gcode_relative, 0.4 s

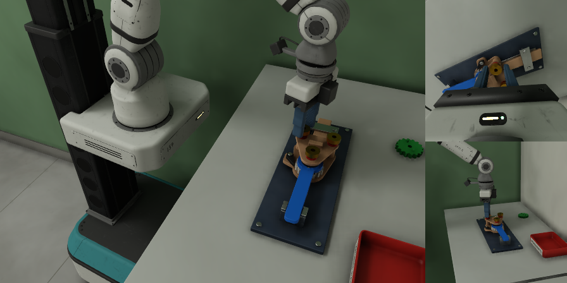R 500 -17 87, 0 0 -100, 24 97 0, 34. Base. Camera 629 -633 562, -37 66 -65, 88 48 -1

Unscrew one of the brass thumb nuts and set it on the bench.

G91 G1 X-0.2 Y-0.1 Z-0.3 A0.0 B0.0 C-48.5 S33.9
